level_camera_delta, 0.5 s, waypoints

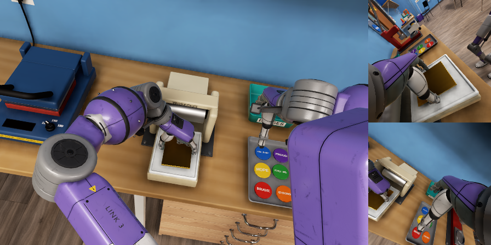R 245 528 410, 0 100 0, 13 0 99, 96, tips 15 -12 123, 21 106 124, 4 106 125, -13 107 122. L 66 747 456, 1 100 0, -99 1 13, 56, tips 15 0 124, 15 -96 125, 6 -44 70, -10 -41 62. Camera 820, 9 80 60, 99 -11 0

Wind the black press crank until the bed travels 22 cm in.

R500500500 L487475502499490499486t500489500i500512500m500500505r500501504
